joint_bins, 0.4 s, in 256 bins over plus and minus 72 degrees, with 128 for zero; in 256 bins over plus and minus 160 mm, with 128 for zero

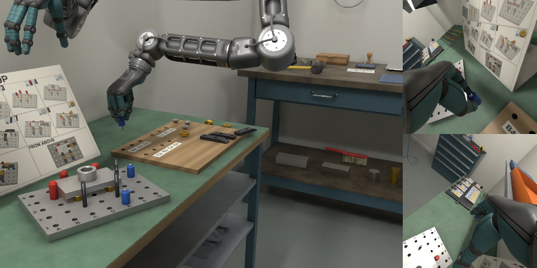R joints 47 7 -38 89 12 -93 37, 634 -48 371, 0 0 -100, 100 0 0, 96, tips 15 -12 123, 21 106 124, 4 106 125, -13 107 122. L joints 31 21 -84 111 -1 -79 68, 342 -64 138, 0 1 -100, -94 33 0, 5, tips 15 -33 124, 15 -62 125, 7 -44 63, -10 -42 56. Torso joints 553. Base. Camera 1303 565 471, -88 -35 -32, -38 93 1

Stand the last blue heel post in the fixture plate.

128 128 128 128 128 128 128 255 128 128 128 128 128 128 128 128 128 128 128 128 136 132 139 116 141 138 122 0 128 128 128 128 128 128 128 128 128 128 128 128 128 128 128 128
